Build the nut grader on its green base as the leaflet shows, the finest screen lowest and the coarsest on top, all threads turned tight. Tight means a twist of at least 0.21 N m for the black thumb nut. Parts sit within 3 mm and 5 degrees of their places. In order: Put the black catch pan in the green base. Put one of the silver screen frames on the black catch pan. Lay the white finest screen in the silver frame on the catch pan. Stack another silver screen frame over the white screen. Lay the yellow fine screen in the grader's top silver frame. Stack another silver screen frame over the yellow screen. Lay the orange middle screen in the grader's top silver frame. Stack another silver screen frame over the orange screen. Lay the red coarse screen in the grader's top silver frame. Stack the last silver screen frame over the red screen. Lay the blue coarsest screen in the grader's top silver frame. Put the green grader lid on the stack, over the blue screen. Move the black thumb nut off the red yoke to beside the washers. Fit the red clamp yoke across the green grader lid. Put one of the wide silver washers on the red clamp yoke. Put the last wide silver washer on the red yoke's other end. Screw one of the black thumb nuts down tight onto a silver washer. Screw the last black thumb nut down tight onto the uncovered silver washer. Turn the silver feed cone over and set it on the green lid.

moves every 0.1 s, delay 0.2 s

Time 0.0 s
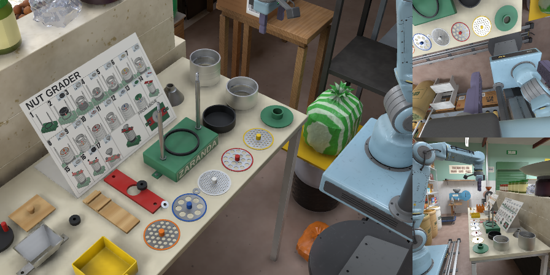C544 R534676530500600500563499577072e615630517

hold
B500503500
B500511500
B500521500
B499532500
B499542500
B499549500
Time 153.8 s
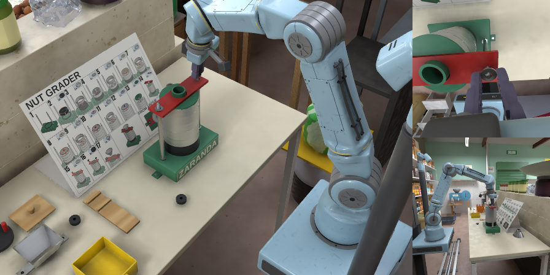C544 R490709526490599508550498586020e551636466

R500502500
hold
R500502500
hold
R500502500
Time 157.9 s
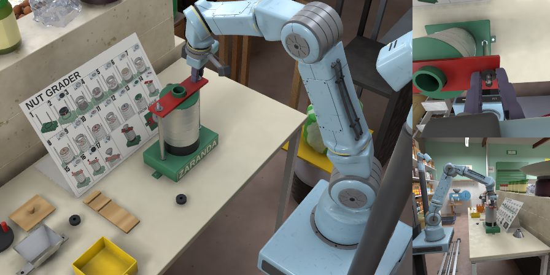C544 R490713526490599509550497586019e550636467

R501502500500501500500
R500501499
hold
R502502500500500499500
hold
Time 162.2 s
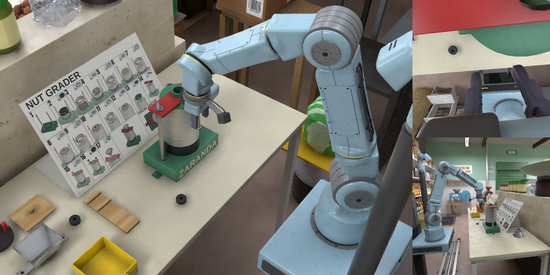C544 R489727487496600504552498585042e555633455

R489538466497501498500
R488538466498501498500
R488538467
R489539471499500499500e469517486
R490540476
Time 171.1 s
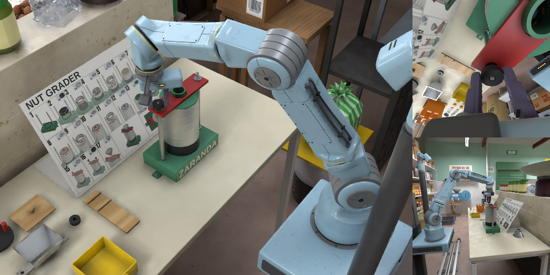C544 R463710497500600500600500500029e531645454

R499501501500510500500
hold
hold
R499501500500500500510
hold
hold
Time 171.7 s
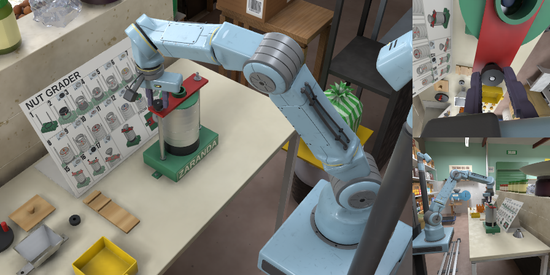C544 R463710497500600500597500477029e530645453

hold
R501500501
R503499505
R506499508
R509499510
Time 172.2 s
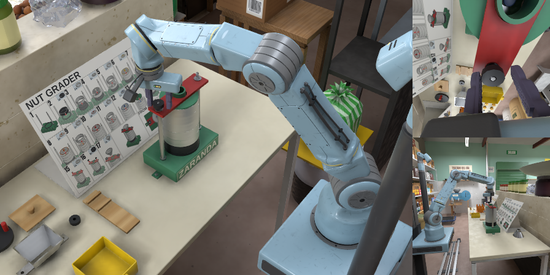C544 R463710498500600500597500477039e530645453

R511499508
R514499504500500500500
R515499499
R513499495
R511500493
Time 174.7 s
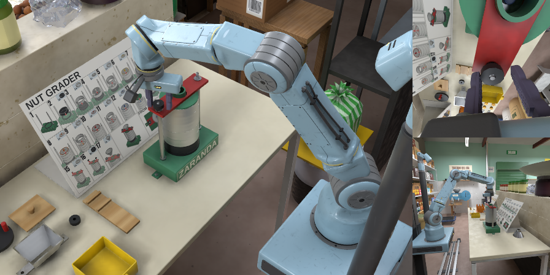C544 R463710498500600500597500477039e531645454

R515500505
R516501499
R513500495
R511500493
R509500490
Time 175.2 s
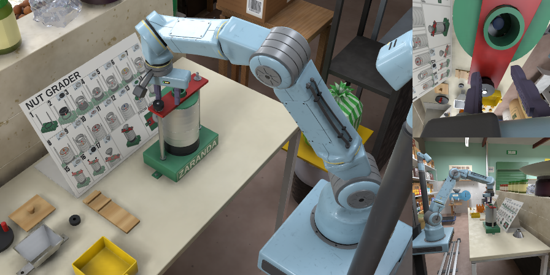C544 R469710502500600500597501477039e535642454

R506500488e505497492
R501500486
R497500485
R495500485
R494500487
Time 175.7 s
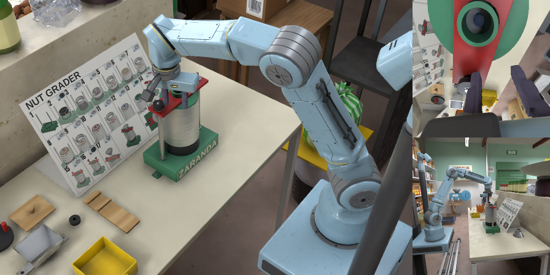C544 R473710497500600501597500477039e538640451

R491500488
R489500492
R486500496
R486500500
R487500503
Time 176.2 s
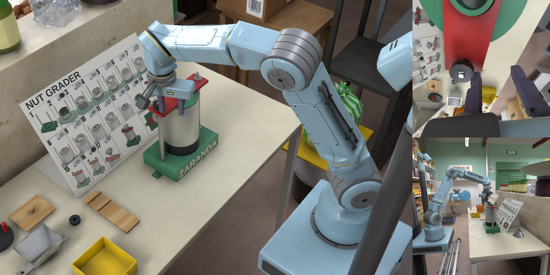C544 R469711491500600500597500477039e536641449

R489500506
R491501509
R494501512
R499500514
R503500515
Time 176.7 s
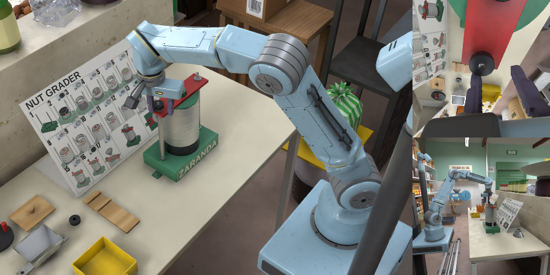C544 R463711493500600500597500477039e531644451

R505500514
R506500513
R509500511
R511500508
R515500504
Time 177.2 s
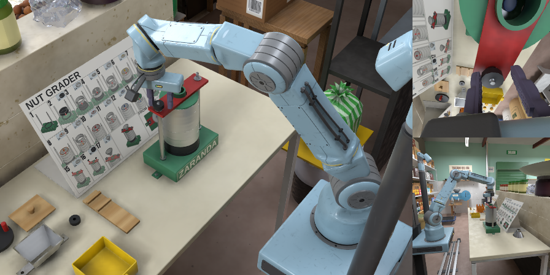C544 R464711500499600500597501477039e531645454

R515500499
R513500495
R511501493
R509500490
R506500488
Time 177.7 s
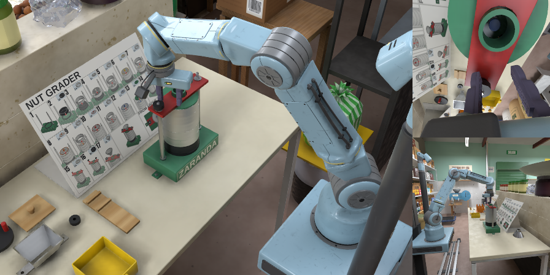C544 R470711501500600501597501477039e536642454

R502500485
R499500483
R499500480
R497500479
R486500485
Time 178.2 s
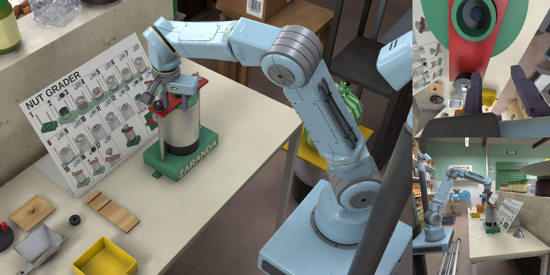C544 R472711495500600501597500477039e539640450

R473500494
R471501508
R479501517
R494500519
R505500515
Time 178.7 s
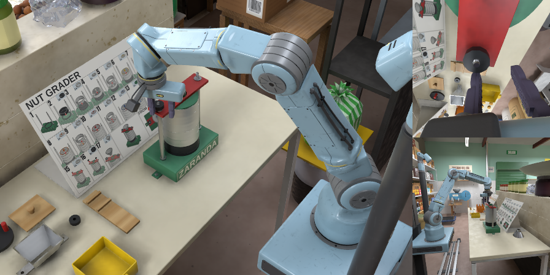C544 R462711492500600500597500477039e530645451

R506499507
R502500503
R500500501500500500461
R500500500
hold
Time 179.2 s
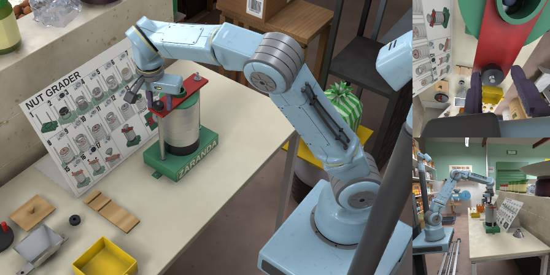C544 R463711497500600500597500477039e530645453

hold
hold
hold
hold
hold
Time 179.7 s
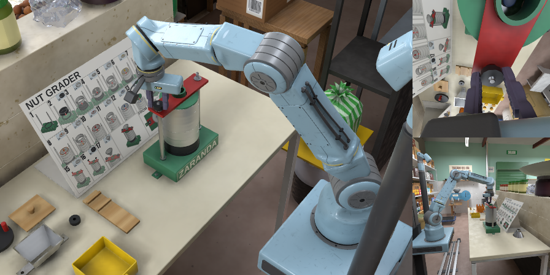C544 R463711497500600500597500477027e531645453

R500500501500514500500
R501500503500528500500
R501500503500532500500
R502500503500533500500e493505490
R502500503499533500500
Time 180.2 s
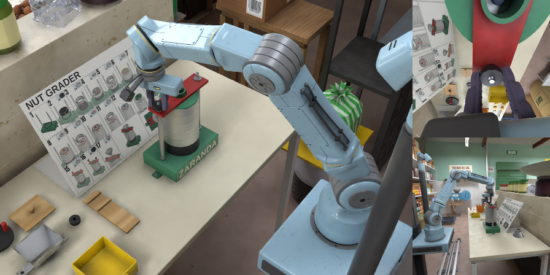C544 R464711498500600500588500452027e529646451

R502500503499533500500
R503500502500533499500
R503500502500533499500
R503500501499533500500
R503500501499531500500
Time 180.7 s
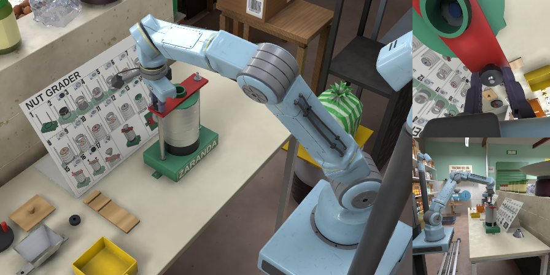C544 R465711500500600500543500410027e526648446

R500500500500499500500
hold
hold
hold
hold
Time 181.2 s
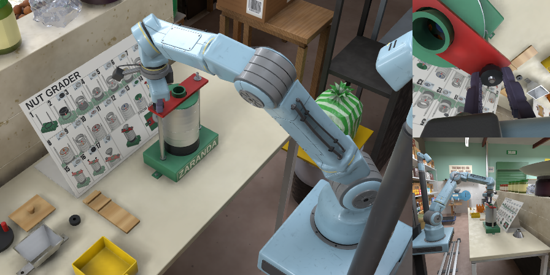C544 R466711500500600500526500403027e526649446

R501500500500507500500
R501500501500514500500
R501500500500511500500
R500500500500505500500
hold
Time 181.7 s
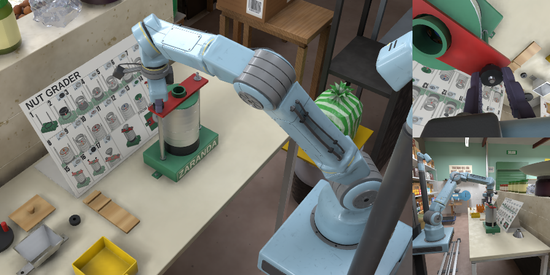C544 R466711500500600500515500401027e525649445

hold
R500500500500502500511
hold
R500500500500501500500
hold
R500497501
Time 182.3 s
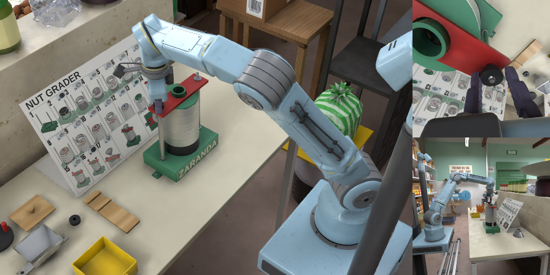C544 R466711500500600500513500401038e525649445

R500491502
R497486501
R492485498
R481491491500499500503
R468498483500497501500
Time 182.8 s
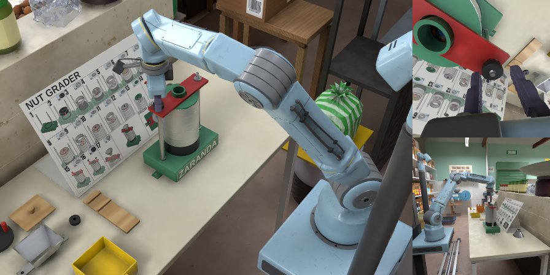C544 R465707500500600500513500401038e525649446

R458506478499494502500
R456511475498491503500
R459518474498488504500
R462526472498486505500
R468534473498485505500
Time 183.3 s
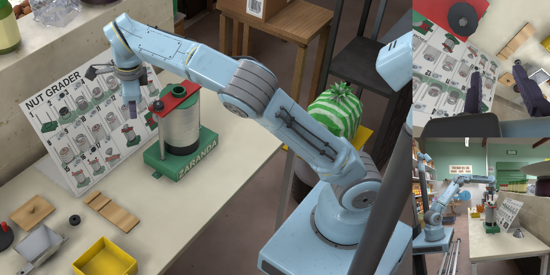C544 R446708490497600498523499403041e515659446

R473539474498484505500
R475541473497484506500
R474540473497484506500
R472538473498483506500
R470536473498484505500
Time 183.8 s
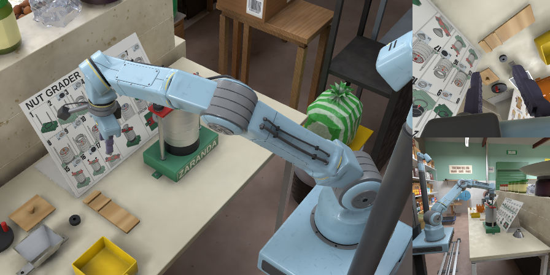C544 R429728475489599491550498413041e506668444

R470536473497486505500
R470536474497488504500
R472537475499490504500
R474539476499494502500
R481535481
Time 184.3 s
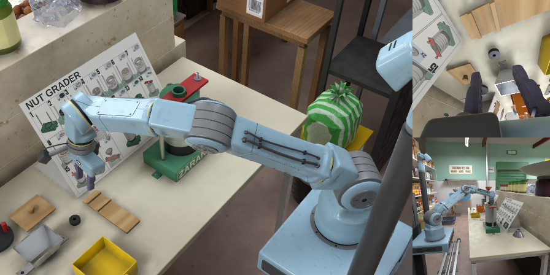C544 R413748461484597484571500430041e496685444

R489529489500499501500
R495518495
hold
hold
hold
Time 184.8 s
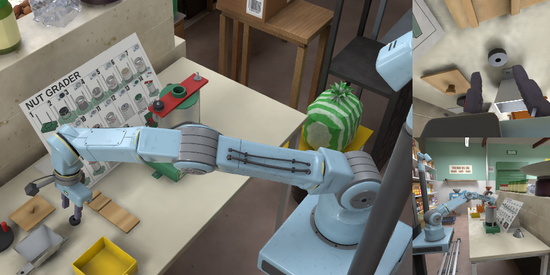C544 R406763454484597483574501433041e491696443

R500500500
R502504499500501500500
R505511497e501499492
R506514496e499501491
R503515496
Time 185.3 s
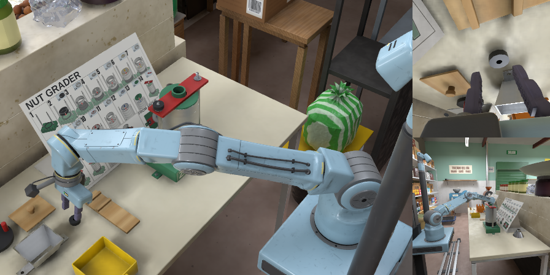C544 R406764454483597483573501432041e492696442

R502511497500501500496
R502506497
R501501498500500500460
hold
hold
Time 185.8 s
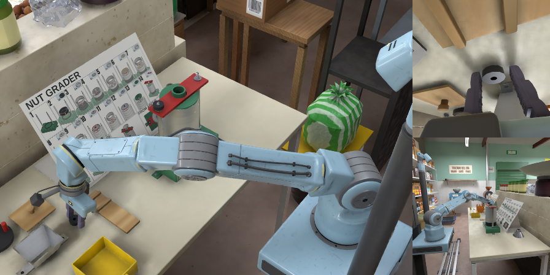C544 R408770452483597483573501431035e492696440

hold
hold
hold
R500497500
R501491501
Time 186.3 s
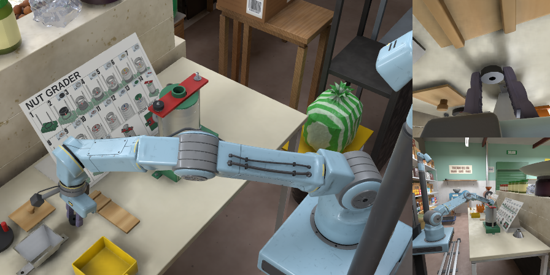C544 R408770452483597483573500432029e492696440

R504481504500499500500
R509471510500498500500
R515466519500492500500
R522464526500482500500
R525467528500474499500
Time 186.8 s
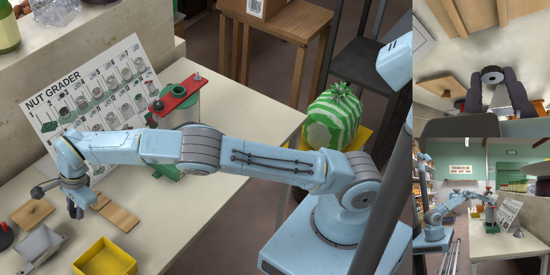C544 R410760455483597482575501434029e495687442

R524472526500470499500
R522476525500468499500
R522478524500468500500
R522479523500468500500
R521479522500467499500
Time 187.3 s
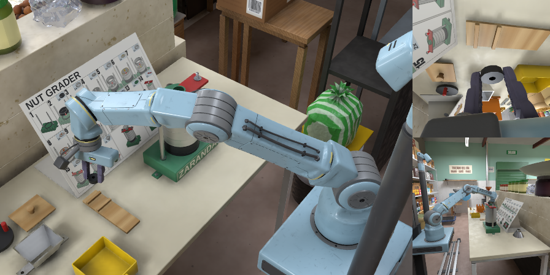C544 R423744469495597477598501480029e502675455

R521479522500467499500
R521480522500468500500
R520479521500467500500
R519480521500467500500
R518480521501468500500
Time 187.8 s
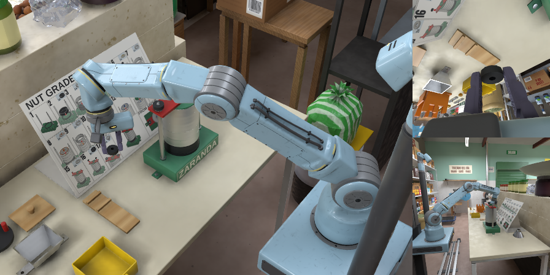C544 R435732481509597478592501540029e506670465

R517479521501468500500
R516479520500468500500
R516480521500468500500
R517479521500468500500
R518480521500468500500
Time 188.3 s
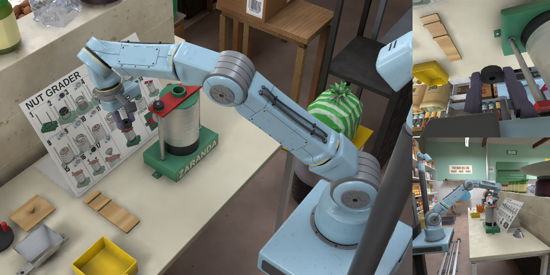C544 R445721492520597487552501586029e512665470

R520481521501468500500
R523482522501468500500
R526482522500468500500
R531483524500468500500
R538484525501471500500
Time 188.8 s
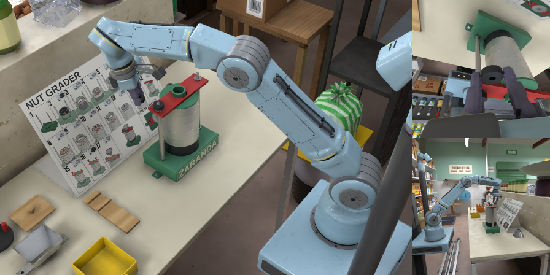C544 R456710504524597501493500600029e521656473

R543485526501477500500e537472498
R546487526500483500500
R547490525500490500500
R542494521500495500500
R531497515
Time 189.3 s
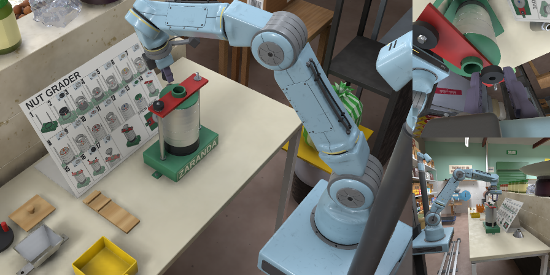C544 R478702517521597512451500587029e542642473

R518500509
R507502504
hold
hold
hold
